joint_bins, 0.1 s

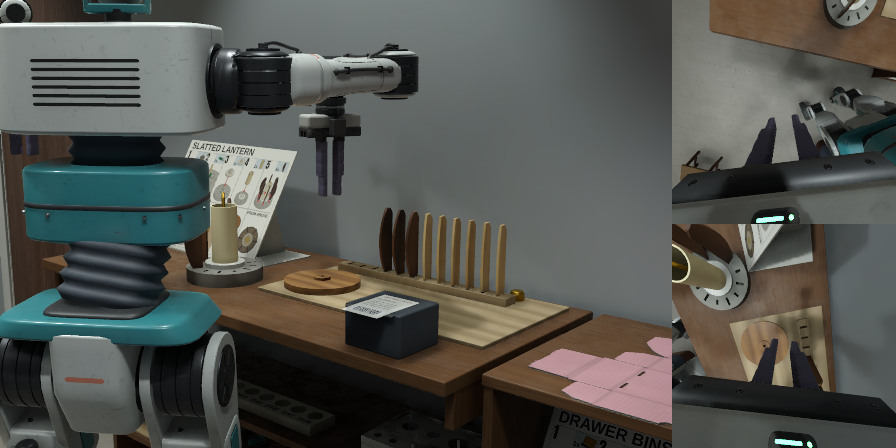R joints 92 40 -91 76 91 -90 -1, 555 -270 199, 0 0 -100, 59 -80 0, 23. L joints 112 76 -86 133 111 -105 44, 299 300 308, 0 0 -100, -26 -97 0, 30. Torso joints 403. Base. Camera -1257 -539 482, 97 14 -19, 14 -99 0

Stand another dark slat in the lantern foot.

127 134 129 128 126 127 160 46 128 128 128 128 128 128 128 59 128 128 128 128
